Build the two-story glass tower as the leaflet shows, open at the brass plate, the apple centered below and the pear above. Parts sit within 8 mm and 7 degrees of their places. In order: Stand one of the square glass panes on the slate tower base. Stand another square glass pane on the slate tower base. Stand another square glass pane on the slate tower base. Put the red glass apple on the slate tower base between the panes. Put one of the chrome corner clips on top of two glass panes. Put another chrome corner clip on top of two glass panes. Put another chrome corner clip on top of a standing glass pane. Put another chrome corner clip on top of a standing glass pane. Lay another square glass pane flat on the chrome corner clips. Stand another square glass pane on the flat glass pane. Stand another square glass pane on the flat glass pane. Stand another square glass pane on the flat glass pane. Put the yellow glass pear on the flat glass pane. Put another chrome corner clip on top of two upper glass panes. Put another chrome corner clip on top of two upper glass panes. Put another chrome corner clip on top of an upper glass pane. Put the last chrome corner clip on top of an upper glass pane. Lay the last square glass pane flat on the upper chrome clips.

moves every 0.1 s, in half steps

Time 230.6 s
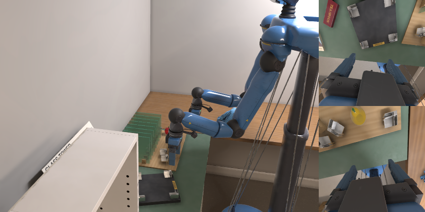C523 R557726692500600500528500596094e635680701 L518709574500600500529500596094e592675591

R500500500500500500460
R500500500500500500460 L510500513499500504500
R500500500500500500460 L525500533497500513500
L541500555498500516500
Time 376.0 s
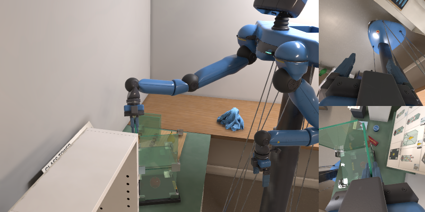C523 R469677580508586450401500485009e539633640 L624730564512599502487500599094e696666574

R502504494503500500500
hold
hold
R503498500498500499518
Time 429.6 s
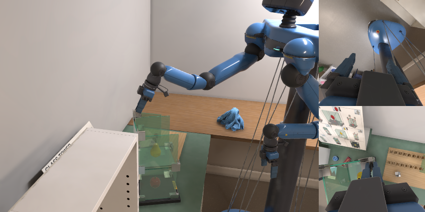C523 R472658601459591494484500599010e560631644 L639730581512599502487500599094e711667592

R502504501
R499502502
R496502505
R498504503
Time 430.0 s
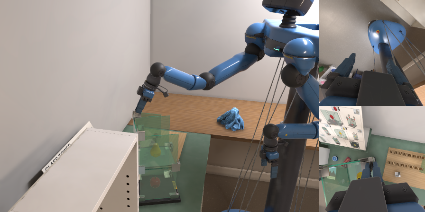C523 R471659602459591494484500599010e560632644 L639730581512599502487500599094e711667592

R499510502
R500512500
R501510498
R504508498
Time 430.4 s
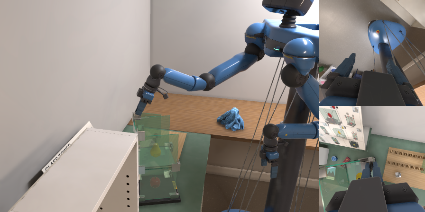C523 R471662602459591494484500599010e560633645 L639730581512599502487500599094e711667592

R504508498
R503510500
R503508500
R503504500
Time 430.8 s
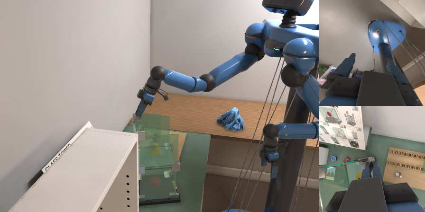C523 R472663601458591494484500599010e561634645 L639730581512599502487500599094e711666592

hold
hold
R502502501500500500511
R500500500
hold
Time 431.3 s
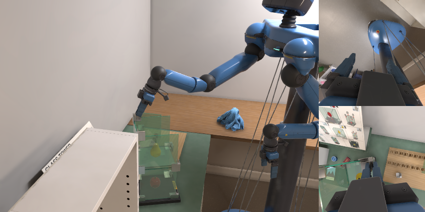C523 R472663601458591494484500599011e561635645 L639730581512599502487500599094e711667592

hold
hold
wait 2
R513476503
R522452507500498500500
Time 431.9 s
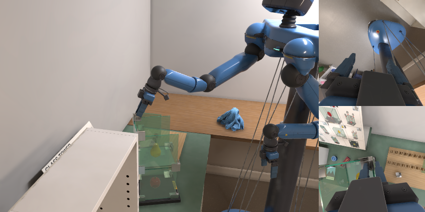C523 R473661601458591494484500599021e561635645 L639730581512599502487500599094e711667592

R518446516501492498500
R508452529501484496500
R500470546499472494500
R496494558502460494500
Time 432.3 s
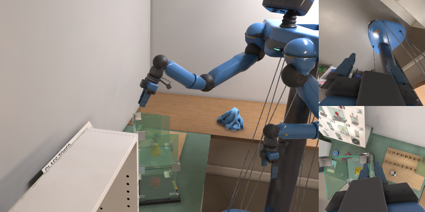C523 R475651607462592489472500596021e559635648 L639730581512599502487500599094e711667592

R503528564505450494500
R515556565505446497500
R526578561506448499500
R532584553506452502500
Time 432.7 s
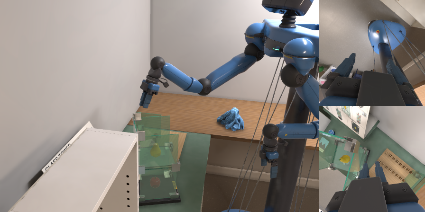C523 R478663622470593479437498578021e560647660 L639730581512599502487500599094e711667592

R536588548504456501500
R537590547504458501500
R537590547504460501500
R539590548503462500500
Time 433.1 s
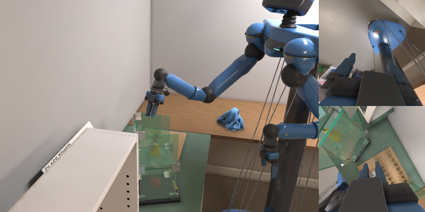C523 R487683632477594473415495553021e569662669 L639730581512599502487500599094e711667592

R540588546503464500500
R539588544501464498500
R538590545501466498500
R538590545500468497500
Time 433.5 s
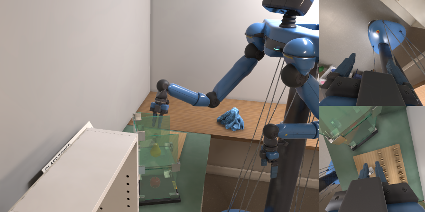C523 R495703642486594469404495527021e578672677 L639730581512599502487500599094e711667592

R538590545497468498500
R537590547497470498500
R534590547495472496500
R534588544494474495500
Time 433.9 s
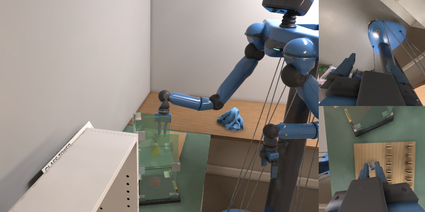C523 R504723652496593464400497504021e585678683 L639730581512599502487500599094e711667592

R532580540492478497500
R525568530494482498500
R516558512497490498500
R508546496498496499500
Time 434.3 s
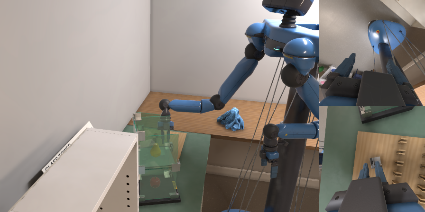C523 R509739659504591459400500491021e587680686 L639730581512599502487500599094e711666592

R505526494
R502508497
hold
hold
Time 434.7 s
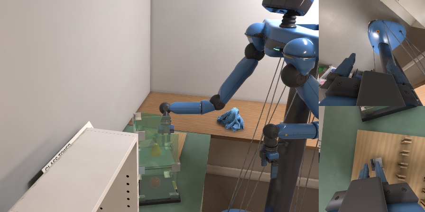C523 R510743658504591459400500490021e587680686 L639730581512599502487500599094e711666592

R501514493500508500500
R501532486500514500500
R501538483
R500534484
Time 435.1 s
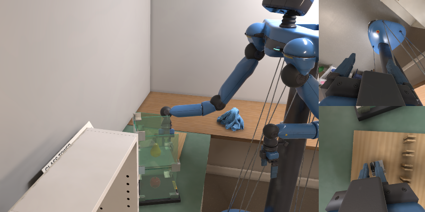C523 R510749655502591459400500496021e588680685 L639730581512599502487500599094e711667592

R500520490
hold
hold
hold
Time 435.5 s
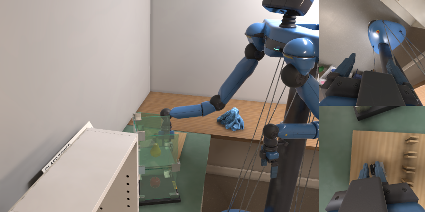C523 R510751654501591459400500496021e587680685 L639730581512599502487500599094e711667592

R500500500500502500478
R500500500
hold
hold
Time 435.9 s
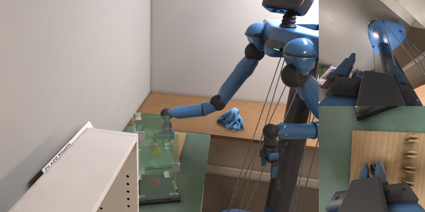C523 R510751654501591459400500497017e587680685 L639730581512599502487500599094e711667592

hold
hold
hold
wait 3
R500474500
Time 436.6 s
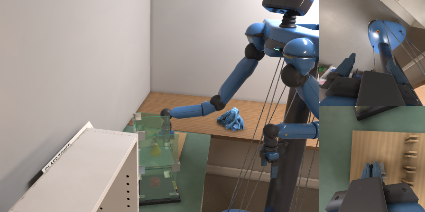C523 R510751654501591459400500497010e587680685 L639730581512599502487500599094e711667592

R500446500
R497430498502500501500
R495422491506502502500
R486418476514506508500
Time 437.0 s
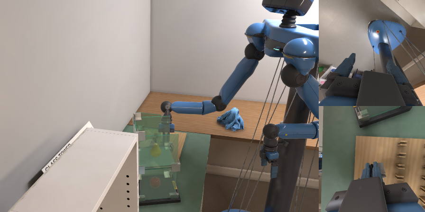C523 R509736653499592461400499498010e589681684 L639730581512599502487500599094e711667592

R473416463522510514500
R466412456523516516500
R465406454522520517500
R465402457518524519500
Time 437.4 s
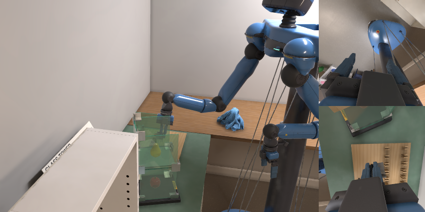C523 R502717644485596479401486508010e587679677 L639730581512599502487500599094e711667592

R468402460515528520500
R470402461512532520500
R471400459508534519500
R474400459505536519500
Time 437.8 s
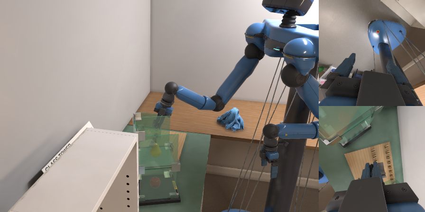C523 R495695636467594494409470529010e581673667 L639730581512599502487500599094e711667592

R475398457504538518500
R479400456499538517500
R483402451495540516500
R487404449492542517500
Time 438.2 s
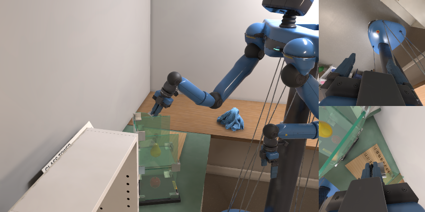C523 R490673626455589506427459555010e575663656 L639730581512599502487500599094e711667592

R490404444490542515500
R498410435486540515500
R504416427483540512500
R511428417480538510500
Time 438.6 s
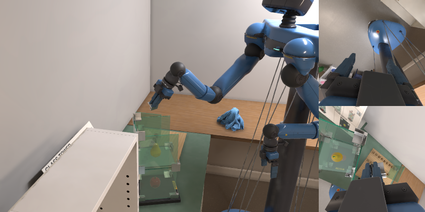C523 R489653611448585513453460579010e571649643 L639730581512599502487500599094e711667592

R520442409478534508500
R531460402476528504500
R541476400474524500500
R548494400475520496500
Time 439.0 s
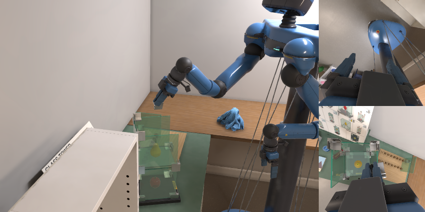C523 R495643590448585510475473593010e573637631 L639730581512599502487500599094e711667592

R553508400475514493500
R560520404477510490500
R563528413479508488500
R559530424481504488500
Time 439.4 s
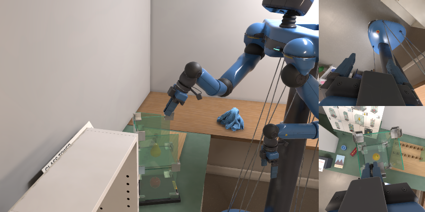C523 R508647568455589500483491598010e579633623 L639730581512599502487500599094e711667592

R552532440486502489500
R534536463491502493500
R516540482
R507526495498500499500
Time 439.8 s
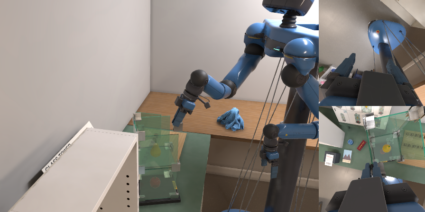C523 R516655559459591494484499599010e583635621 L639730581512599502487500599094e711667592

R500508500
hold
hold
R502498501
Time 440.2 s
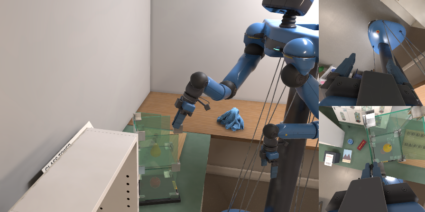C523 R516657559460591494484500599010e583635621 L639730581512599502487500599094e711667592

R502500501
R500502503
R500506503
R500510503
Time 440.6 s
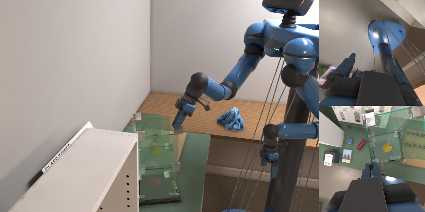C523 R516658559460591494484500599010e583636621 L639730581512599502487500599094e711667592

R502510501
R500510500
R500510500
R500510500
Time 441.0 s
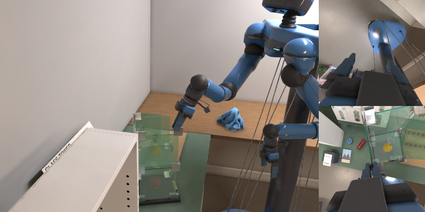C523 R516660559460591494484500599010e584637622 L639730581512599502487500599094e711667592

R497510500
R497510500
R497510500
R497508500
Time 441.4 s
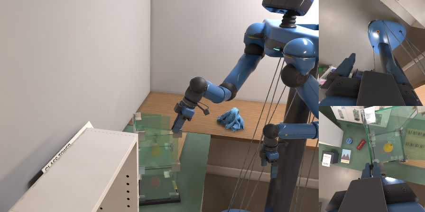C523 R515663559460591494484500599010e584638622 L639730581512599502487500599094e711667592

R497506500
hold
R500502500
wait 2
R500500500500500500511
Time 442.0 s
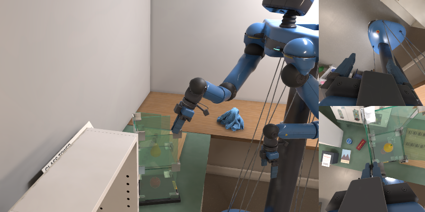C523 R515663559460591494484500599010e583638622 L639730581512599502487500599094e711666592

R502498501
hold
hold
hold
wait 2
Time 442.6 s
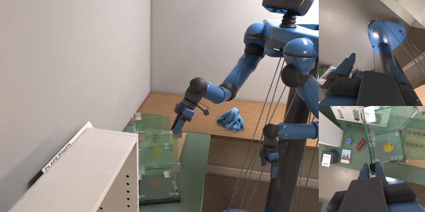C523 R515663559460591494484500599021e584638622 L639730581512599502487500599094e711667592

R509474502
R516450505
R505450517
R487462530502500501500
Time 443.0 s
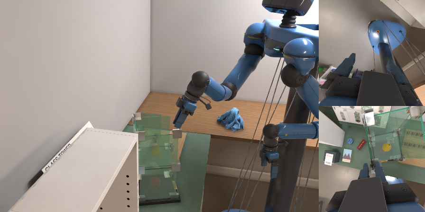C523 R517655561459591493484500599021e583637622 L639730581512599502487500599094e711667592

R458472551504498501500
R434480568504496501500
R424486580504496501500
R425492586504496501500
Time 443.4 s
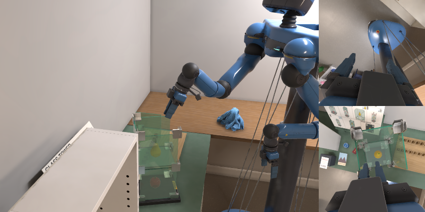C523 R505650575459591495482497598021e576637628 L639730581512599502487500599094e711667592

R429496587503494500500
R434498591504492498500
R440500593506492499500
R442506594504492498500
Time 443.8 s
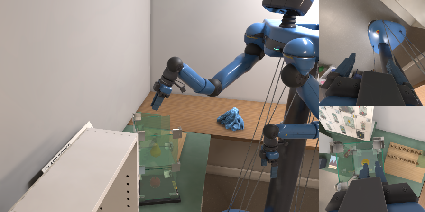C523 R490650595460591496476494597021e567639639 L639730581512599502487500599094e711666592

R443510595502490497500
R445514599502490497500
R451520601501490498500
R457522601501490498500
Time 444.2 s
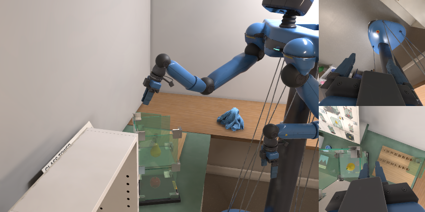C523 R478653617462592494469493595021e561641652 L639730581512599502487500599094e711666592

R461522602500490497500
R465526602498488499500
R468530602498488499500
R471532602498490499500
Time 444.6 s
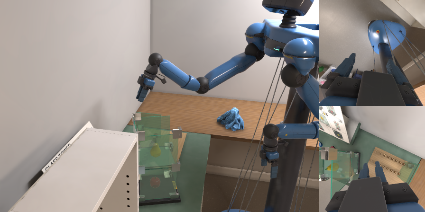C523 R470659640464593490460495592021e557645666 L639730581512599502487500599094e711666592

R475536603497492500500
R478538602494492501500
R484540602494492501500
R488540603495494503500
